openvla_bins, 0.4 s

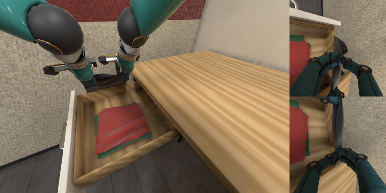R -102 -104 429, -34 19 92, -33 -94 8, 0, tips 0 -7 145, 12 7 147, -12 11 145. L -220 -72 388, -30 17 94, -33 -94 6, 0, tips 0 10 144, 12 -3 144, -12 -4 145. Base. Head 5 40. Camera 1052, 0 -77 -64

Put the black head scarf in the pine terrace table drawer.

140 155 118 115 132 123 0 128 128 128 128 128 128 128 128 128 141 156 119 116 132 124 0 128 128 128 128 128 128 128 128 128 128 128 128 128 128
